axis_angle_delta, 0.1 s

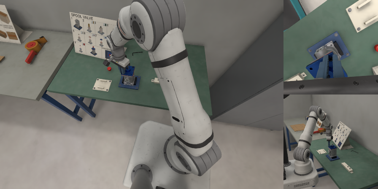R 427 427 157, -1 -1 -100, 34 94 -1, 9. Camera -14 168 767, 45 13 -88, 28 -96 0

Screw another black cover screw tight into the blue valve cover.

position: 0.0 0.0 0.0; rotation: 0.00 0.00 -1.00 2.0; gripper: 0.0
